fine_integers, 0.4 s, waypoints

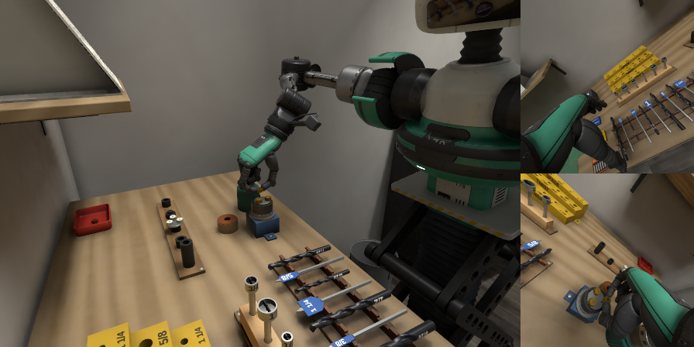R 439 -204 950, 0 0 -100, 100 1 0, 2, tips 17 34 106, 18 58 108, 7 44 66, -10 42 59, -22 41 53. L 392 324 1103, 0 0 -100, -100 0 0, 96, tips 15 12 123, 21 -106 124, 4 -106 125, -13 -107 122, -28 -104 102. Base. Camera 711 364 1247, -41 -84 -37, -89 45 -2
43870,-20364,95039,-22054,-22304,19,214,1728,3365,10623,1837,5780,10766,656,4379,6645,-1002,4190,5896,-2178,4106,5344,39157,32446,110268,22211,-22214,-3,9600,1501,1201,12308,2112,-10566,12423,398,-10620,12530,-1256,-10690,12154,-2816,-10436,10222,0,0,0

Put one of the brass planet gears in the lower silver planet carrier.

43872,-20413,94029,-22046,-22318,85,0,1719,3660,10507,1842,5569,10707,652,4381,6697,-1018,4121,5947,-2149,4108,5335,39137,32447,110275,22215,-22217,0,9600,1501,1200,12308,2112,-10566,12423,398,-10620,12530,-1256,-10690,12154,-2816,-10437,10222,-50,2,0
